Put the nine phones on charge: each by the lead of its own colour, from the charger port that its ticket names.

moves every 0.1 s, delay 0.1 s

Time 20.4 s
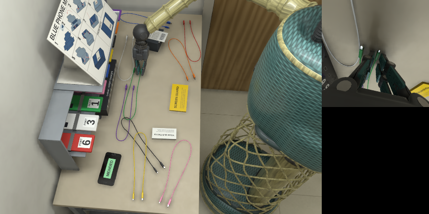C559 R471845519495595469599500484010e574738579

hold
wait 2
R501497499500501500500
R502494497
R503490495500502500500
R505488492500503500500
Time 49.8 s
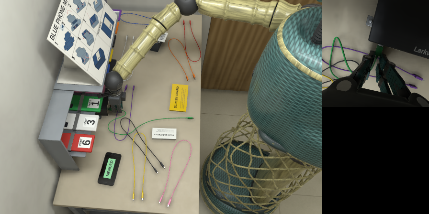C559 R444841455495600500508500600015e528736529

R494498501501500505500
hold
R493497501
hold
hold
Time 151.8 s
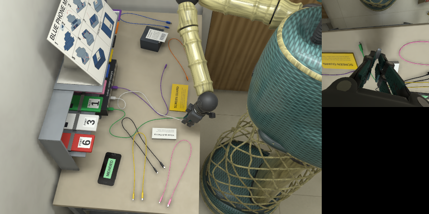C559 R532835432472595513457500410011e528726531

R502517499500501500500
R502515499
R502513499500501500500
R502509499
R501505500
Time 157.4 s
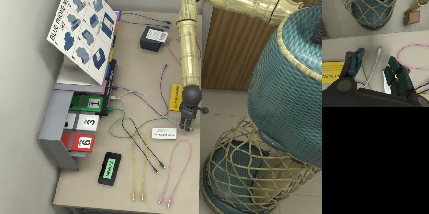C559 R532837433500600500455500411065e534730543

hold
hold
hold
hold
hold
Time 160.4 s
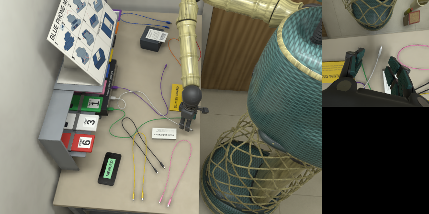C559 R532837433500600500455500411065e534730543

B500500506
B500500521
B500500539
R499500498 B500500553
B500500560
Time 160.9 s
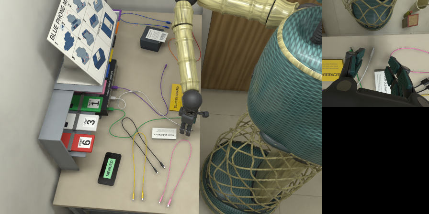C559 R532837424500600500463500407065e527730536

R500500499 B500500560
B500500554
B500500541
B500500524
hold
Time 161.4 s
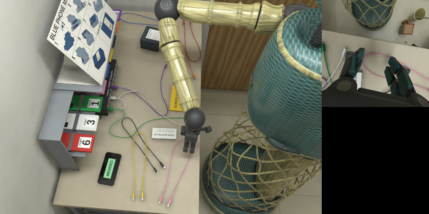C559 R533837403500600500481500402065e506730511

R501500502
hold
R500500500
hold
hold
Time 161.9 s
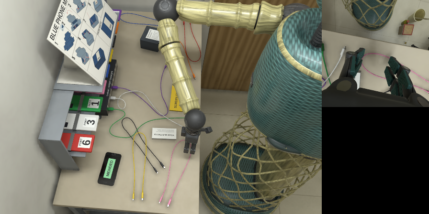C559 R534837403500600500482500402065e505730509

hold
R495497499500503500500
R489495496500508500500
R479494492500514500500
R470493489500519500500
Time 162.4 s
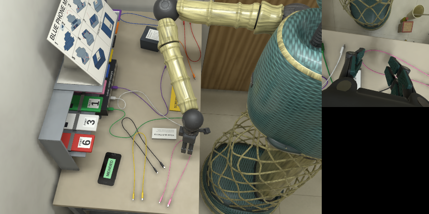C559 R530835402500600500473500404065e505730510

R459492485500523500500
R453493482500526500500
R452495480500527500500
R454497481500526500500
R462502485500522501500
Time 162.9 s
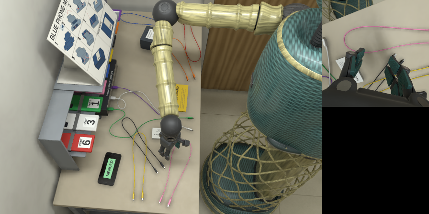C559 R507832393501600500433501426065e504731506

R472507489500516501500e499511489
R483510493499510501500e500512494
R492510496499505501500e500508495
R497507498e500504497
R499503499e500502498
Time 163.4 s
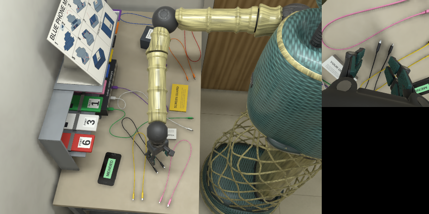C559 R496836388501600500418500442065e504736501

Re500501499
hold
hold
hold
R501500500
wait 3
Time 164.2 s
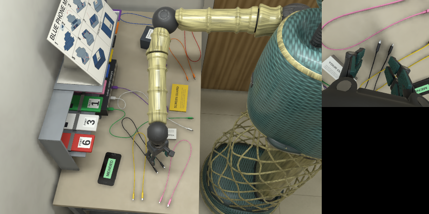C559 R496837388500600500418500442065e504737501

R501501500499500501460
R502502501498500503460
R503504501497500506460
R504505502495500508476
R504507503494500509500
R505508503493500510500
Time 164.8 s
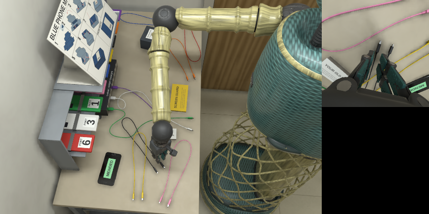C559 R497838388492600495419490443018e504737504

R505507501493500509500
R505506501494500508500
R503505501496500507500
R502503501497500504500
hold
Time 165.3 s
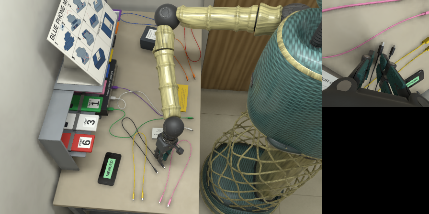C559 R499842390476596484422471445018e506741510

hold
R500500500500500501500
hold
hold
hold
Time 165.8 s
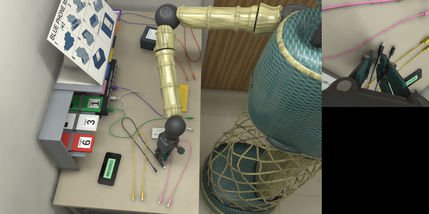C559 R499842390474595482422469445018e507741511

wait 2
R500501499
R500502500
R500502500
R500502500
R500502500
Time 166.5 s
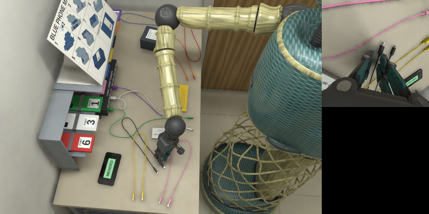C559 R499843390474595482422469445018e507742511

R500502500
R501502500
R500500500
hold
R500500499
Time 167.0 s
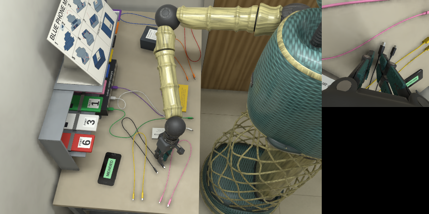C559 R499844390474595482422469445018e507742511

hold
hold
hold
R501501500500499499500
hold
R499501499
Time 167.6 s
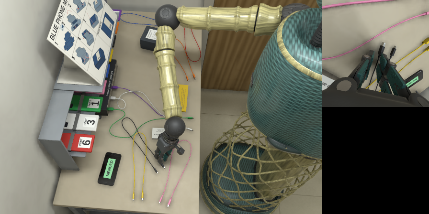C559 R499844390475595482423469445018e507742511

R497501498
R496501497
R496501497
R496502497
R497503498
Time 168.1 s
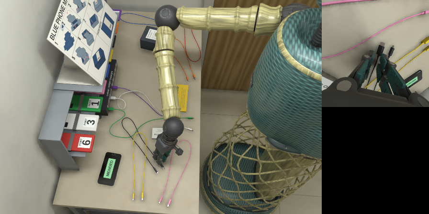C559 R497844388475595482423469445018e506742510

R498504498502500498500
R498505499503500496496
R499505499503500496500
R499502499503500497500
R499500499503500497500
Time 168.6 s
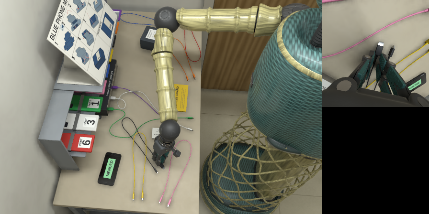C559 R496845388480597485421475444016e506742507

R499500499503500496500
R498500498505500493500
R498500498507500491500
R497500498508500489500
R498501498507500489500
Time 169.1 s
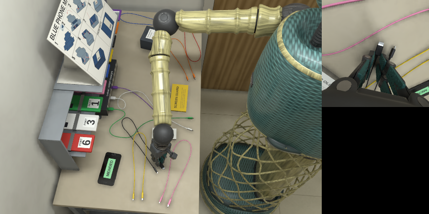C559 R496845387492600494419491442016e505741502

R499502499504500493500
R500503500
R500504500
hold
R500504500500500500492
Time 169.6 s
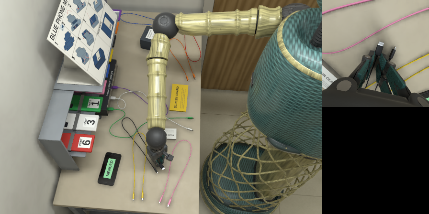C559 R495846387501600499419501442016e504741497

R500504500500500500492
R500504500500500501492
hold
hold
hold
hold
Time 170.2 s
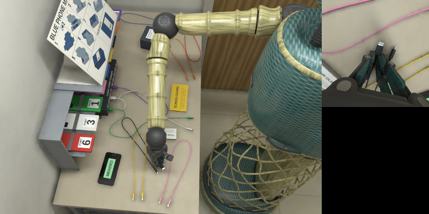C559 R495846387501600499419501442015e504742498

hold
R500500500
R500495500
R499487501500497500500
R498480503500492500500
R494478507500485500500
R491480512500479500500
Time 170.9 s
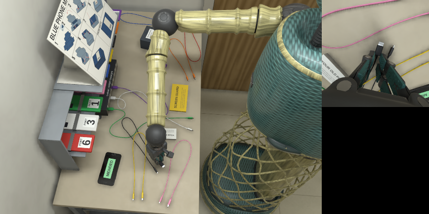C559 R494840388501600499424500435015e504738499

R488486516500473500500
R488492519500469499500
R487497521500468499500
R487499521500468500500
R488500521500467500500
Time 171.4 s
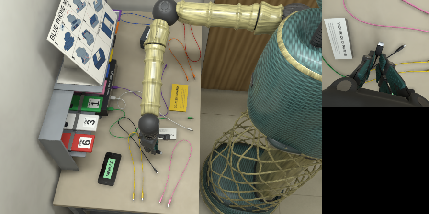C559 R488834397502600500469501405015e504730506

R489500521500467500500
R490500520500467500500
R491500521500468500500e504497516
R492500522500468500500e505500518
R493500521500467500500e504496515
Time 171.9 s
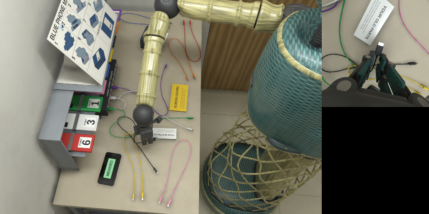C559 R482835409502600501530500405015e506727514

R493500522500467500500e504494514
R494500522500467499500e505496516
R495499523501467499500
R496501523501467500500
R496500524500467500500
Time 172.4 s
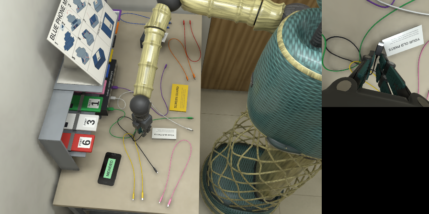C559 R479835421502600502580500441015e509725523

R496500525500467500500
R496499526500468500500
R497500526500468500500
R497500527501467500500
R497500528501467500500e510496521
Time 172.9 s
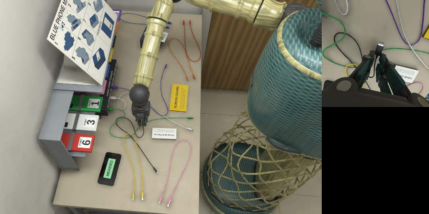C559 R477835435500600503600500499015e513721533

R496499529500467500500
R497500531500467500500
R496499532501467500500
R496500531501467500500
R495500531500468500500
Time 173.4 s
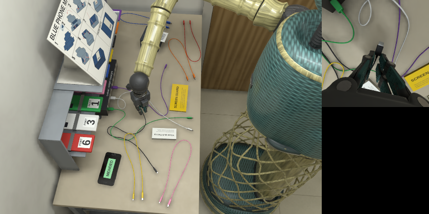C559 R474835452498600503582500558015e519718545

R495501533500468500500
R495500534500467500500
R493499534501467501500
R489501531501470501500
R485504527500475500500
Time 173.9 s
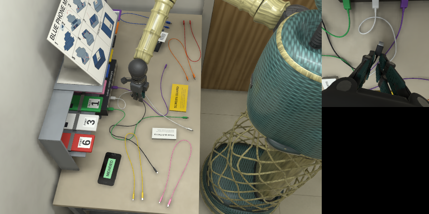C559 R471835470496600501533500594015e526715557

R479509519500481500500
R473512513500487501500
R470512506501494501500
R471510501
R477507499
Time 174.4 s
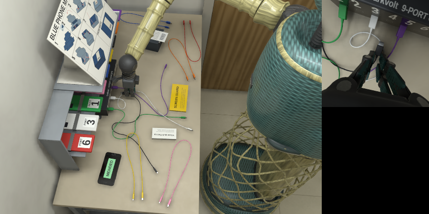C559 R458840478496600500508500600015e527719557

R484503500
R491501501
hold
R499500500500499500500
hold
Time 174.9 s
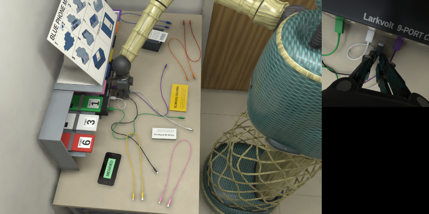C559 R451842479496600501508500600015e524721554

hold
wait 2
R498499501
R496498502499500499500
R494498503
R493498503
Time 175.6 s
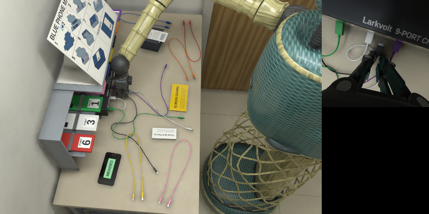C559 R450841479497600500507500600015e524722553

R494498502
R496499501
R498500500
hold
hold
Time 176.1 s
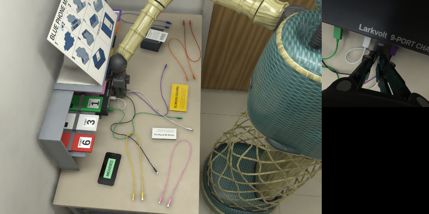C559 R448841480497600500507500600015e523722553

hold
R498499500
R495499500
R494500500
R493500500
R493500500500500501500
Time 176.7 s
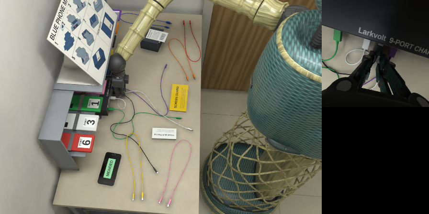C559 R446841480497600500507500600015e523722552

R495500500500500503500
R495500500500500504500
R494499500500500505500
R493499500501500505500
R493498500501500505500
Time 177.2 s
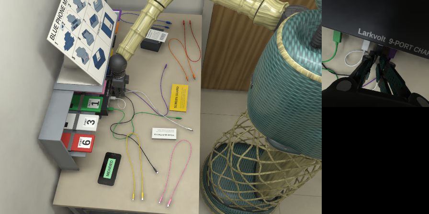C559 R446841480494600500507500600015e523722553

R494498500
R494497500
R494497500
R493497500
hold
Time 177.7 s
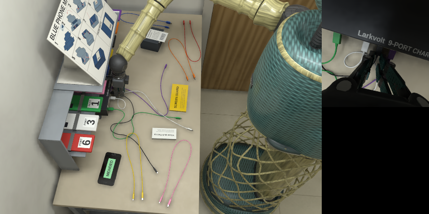C559 R445841481492600501507500600015e523722552

R493498500
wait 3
R500500500500500501500
R500499500500500502500
hold
R500498499
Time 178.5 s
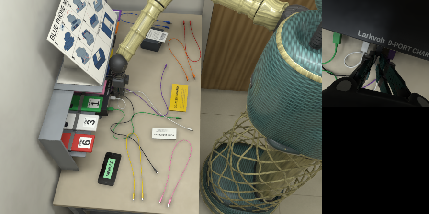C559 R445841481491600501507500600015e523721553

hold
hold
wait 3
R500499500500500500500
hold
hold
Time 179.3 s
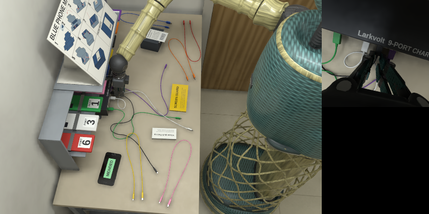C559 R445841481492600501508500600015e523721553

hold
R500500500500500500500
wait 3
R500500500500500500510
R500500500500500500508
hold
hold
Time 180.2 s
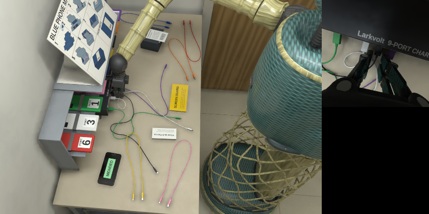C559 R445841481492600500507500600023e523722553

R501499499
R501499499500500501500
R502498500500500502500
R506496500
R510494499
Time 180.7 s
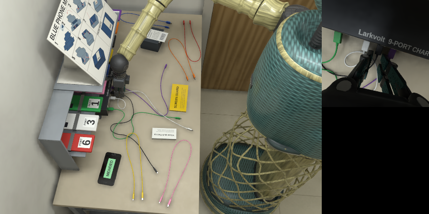C559 R446841481490600500508500600023e524721553

R517491498
R523488498
R531484498500499500500
R536481501500497499540
R538476506500494498540
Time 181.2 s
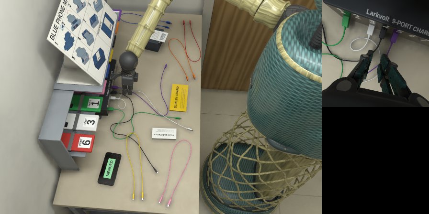C559 R458834480489599500506500600023e528715559

R539471512500490498540
R540466517501486497500e532480532
R540462522501483497500e536478532
R539460524501482496500e538476530
R537460523501482496500
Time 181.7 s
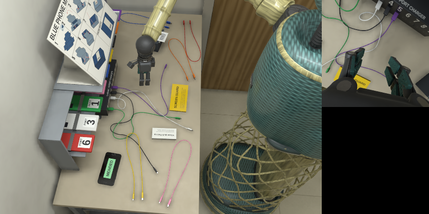C559 R480817489493600499483500598066e543703574

R533465520501483497500
R527471517501486497500
R519480512501490497500
R511488507501494498500
R505495503
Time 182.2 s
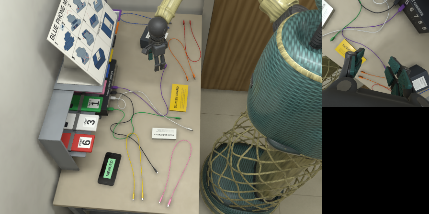C559 R494801498497600499458499591066e561694586

R501498501
R500499500
hold
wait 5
B500500499
B500500491
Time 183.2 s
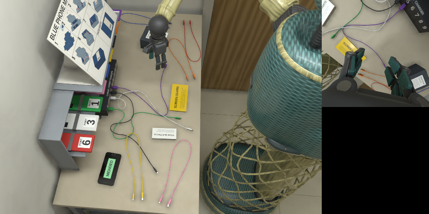C559 R495800499498600499458500591066e563694587

B500500477
B500500461
R502499502 B500500448
B500500439
B500500433
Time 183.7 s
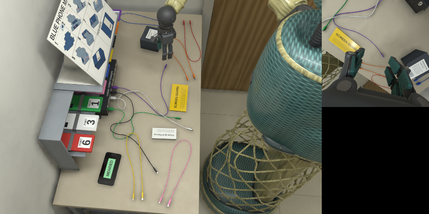C559 R506800517498600500470499595066e581693594

R501500499 B500500431
B500500435
B500500442
B500500453
R498500499 B500500468
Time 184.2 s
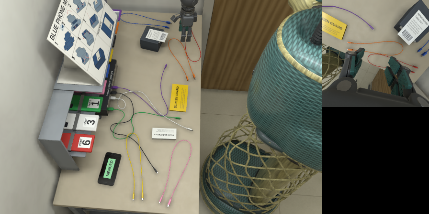C559 R533800546497600500494500600066e625694603

B500500484
R497500498
hold
hold
hold
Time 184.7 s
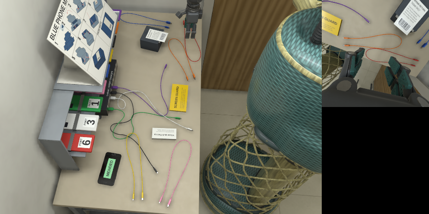C559 R537800550498600500498500600066e635694603

R501500498500504500500
R500501495500509500500
R500503491500515500500
R501504488500522500500
R502505485500528500500
